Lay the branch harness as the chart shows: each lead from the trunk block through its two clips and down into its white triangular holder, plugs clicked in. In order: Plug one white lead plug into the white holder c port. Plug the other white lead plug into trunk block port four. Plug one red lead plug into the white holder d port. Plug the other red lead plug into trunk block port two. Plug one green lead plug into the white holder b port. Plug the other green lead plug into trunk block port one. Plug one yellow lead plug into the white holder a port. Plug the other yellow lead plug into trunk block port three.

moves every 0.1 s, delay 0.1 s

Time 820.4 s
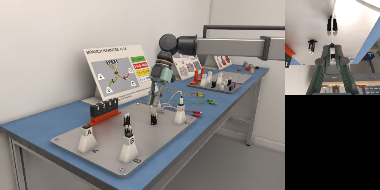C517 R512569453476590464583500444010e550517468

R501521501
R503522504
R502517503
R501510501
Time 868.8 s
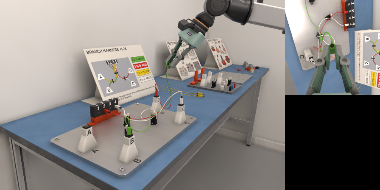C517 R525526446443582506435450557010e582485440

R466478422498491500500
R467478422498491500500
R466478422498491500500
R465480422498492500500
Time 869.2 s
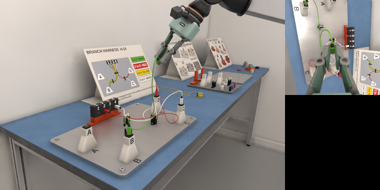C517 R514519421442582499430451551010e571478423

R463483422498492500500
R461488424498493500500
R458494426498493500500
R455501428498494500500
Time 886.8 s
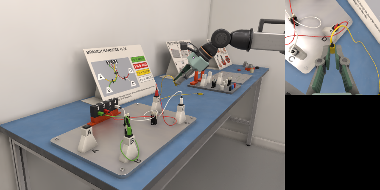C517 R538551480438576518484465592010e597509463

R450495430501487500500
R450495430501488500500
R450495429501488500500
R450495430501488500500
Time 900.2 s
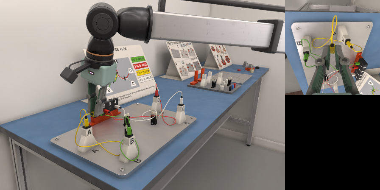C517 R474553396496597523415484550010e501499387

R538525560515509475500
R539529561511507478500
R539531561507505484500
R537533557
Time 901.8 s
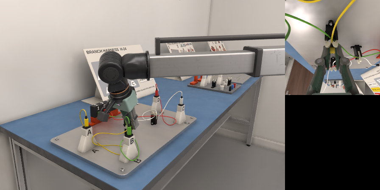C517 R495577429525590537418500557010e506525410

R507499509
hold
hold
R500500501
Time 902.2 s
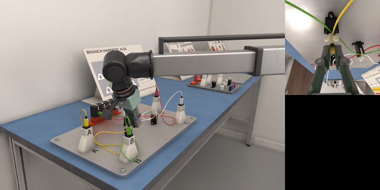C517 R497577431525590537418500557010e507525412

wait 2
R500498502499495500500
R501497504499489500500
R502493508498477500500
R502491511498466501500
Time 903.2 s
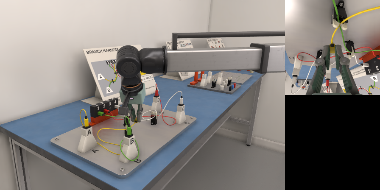C517 R497574435507591542401500516010e518521413

R491492523500448500500
R487494524501448501500
R480495527502450501500
R473497529502453502500
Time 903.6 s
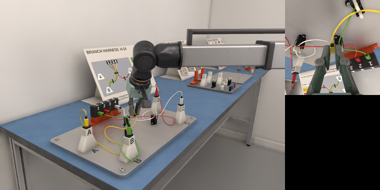C517 R494571443481591538411500454010e531519424

R469498529501460501500
R471500526501468501500
R481505517501479501500
R492511508
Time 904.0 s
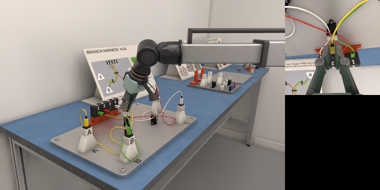C517 R485570452466590527438500422010e530519436

R500517500
R503520497500499500500
R503517497
R500510499
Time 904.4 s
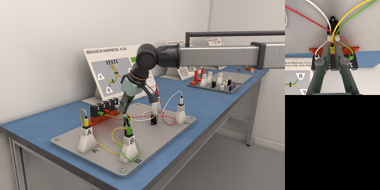C517 R485575452463589526443500418010e531524437

R495504501
R491501504
R488500507
R487499508
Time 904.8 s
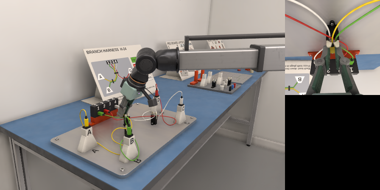C517 R483577453464590525443500418010e528525438

R490499507
hold
hold
hold
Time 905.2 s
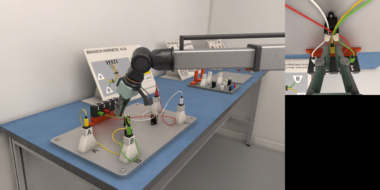C517 R480577455464590525443500418010e526525439

hold
R499498506
R497497512
R496495517
R494494518
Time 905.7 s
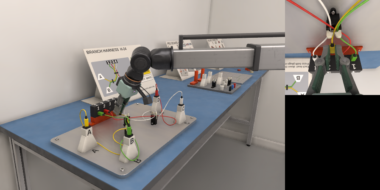C517 R480576458464590525443500418010e525524442

R493495515
R491497512
R489500510
R487501510
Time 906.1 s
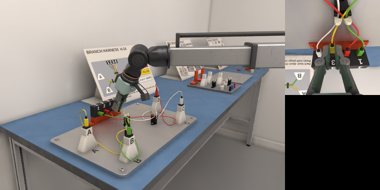C517 R477575462464590525443500418010e523523446

R487501510
R487501510
R488501510500500500500
hold
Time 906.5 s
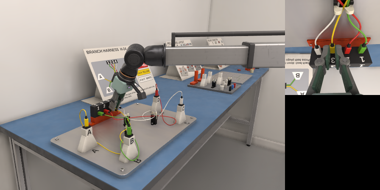C517 R475575464465590525443500418010e519523448

R495501504
R500500500
R501500499
R501500500
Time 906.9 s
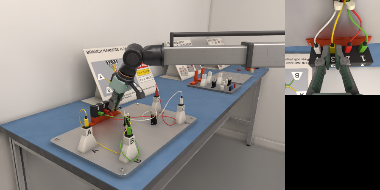C517 R474575464464590525443500418010e519523448

hold
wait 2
R501500501500500500510
R501500501500500500509
hold
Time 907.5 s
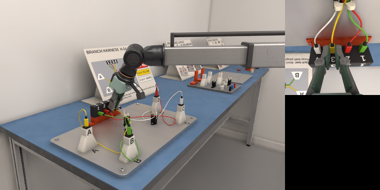C517 R474575464464590525443500418010e519523448

hold
R501494499
R502484498
R512473494499498502500
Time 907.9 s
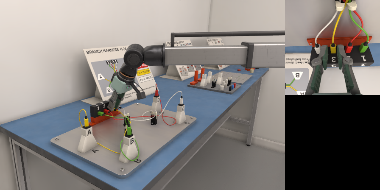C517 R474575464464590525443500418019e520523448

R529467489497494504500
R549467484495489506500
R565468480493486508500
R573471478493484509503
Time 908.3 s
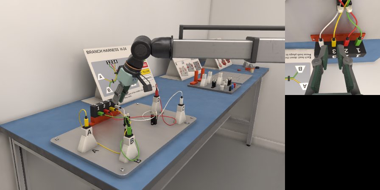C517 R481566461460589521447496415019e529515447

R578474476494483508500
R579475476498483507508
R580476476501483505500
R580478476505484504506
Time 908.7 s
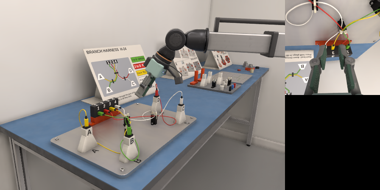C517 R508556453449586506466486407027e565507447

R581480476507485503500
R580480476509486502505
R578481477509486502500
R567483480508488501500
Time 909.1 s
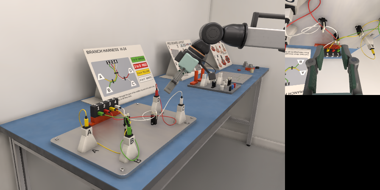C517 R530550447445584504480492402039e586504442

R552487485506490501500
R534492490504494500500
hold
R507499498
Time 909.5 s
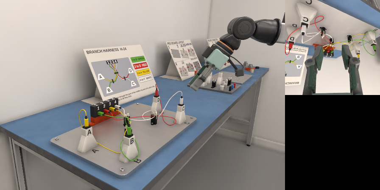C517 R549546441444582504492499400038e605501437

hold
hold
hold
hold
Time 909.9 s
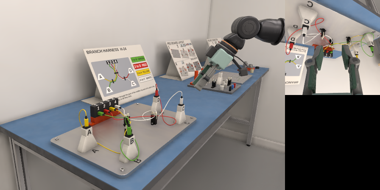C517 R550545441444583504493500400038e607501437

hold
hold
hold
hold
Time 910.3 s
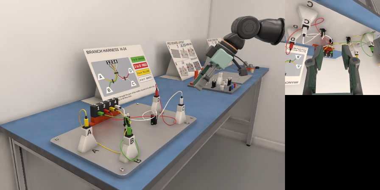C517 R550545441444583504492500400038e607501437

hold
hold
hold
hold
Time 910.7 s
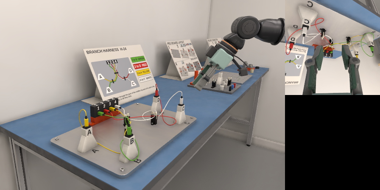C517 R550545441444583504492500400038e607501437

done
